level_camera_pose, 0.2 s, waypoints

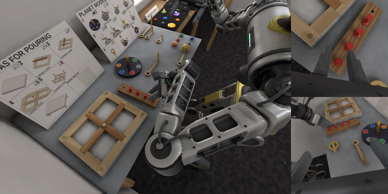R 167 341 664, -55 46 -70, -78 1 62, 110. L 15 521 347, -60 80 5, 8 0 100, 29. Base. Camera 604, -2 84 54, 100 2 0
R542585416445546430422501562110 L504630337440580505508500600029 B500500500

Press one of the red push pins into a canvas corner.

L506631338440580505507500600029
